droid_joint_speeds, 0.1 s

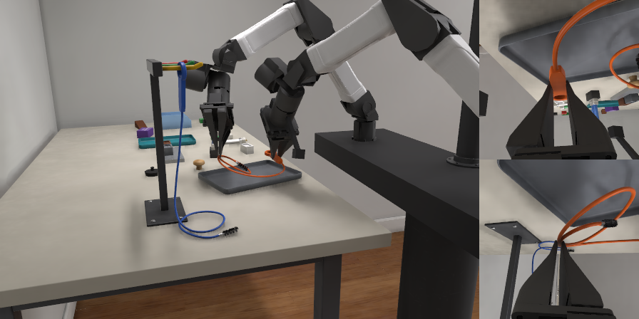R joints 6 35 84 44 52 -62, 513 -172 83, 16 64 -75, -96 26 2, 4. L joints 53 44 75 24 70 -24, 366 -170 65, 7 -65 -76, 99 11 0, 15. Camera 643 805 331, -18 -95 -26, -98 19 -3

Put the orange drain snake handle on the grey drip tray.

[-0.17, 0.32, -0.41, 0.30, -0.07, -0.34, 0.98, 0.06, 0.49, -0.69, 0.06, 0.14, 0.25, 0.82]
